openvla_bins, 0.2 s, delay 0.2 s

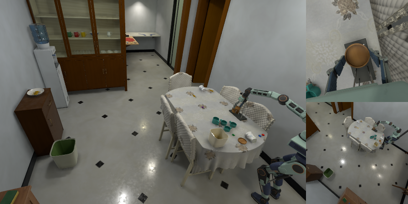R 1113 65 2137, -12 71 70, 96 -10 27, 87. Base. Camera 2031, 6 -83 -55

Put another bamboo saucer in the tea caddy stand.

128 133 132 128 128 128 147 128 128 128
